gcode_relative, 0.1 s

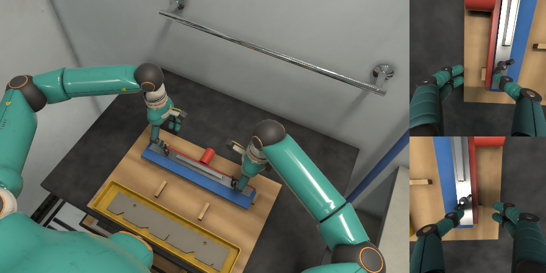R 496 -120 63, -1 14 -99, 100 3 0, 50, tips 0 -33 145, 12 34 147, -12 34 147. L 513 142 63, 0 -13 -99, -100 -2 0, 54, tips 0 38 145, 12 -34 147, -12 -33 147. Base. Camera 81 -226 916, 47 26 -84, 48 -87 0

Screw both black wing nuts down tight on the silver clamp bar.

T1 G91 G1 X3.1 Y-0.2 Z6.2 A-0.1 B0.0 C1.0 S40.7
T1 M100 (index) 0.0 -1.5 0.0
T2 G91 G1 X-4.1 Y0.2 Z6.5 A0.1 B0.1 C1.4 S49.8
T2 M100 (thumb) 0.0 1.4 -0.2
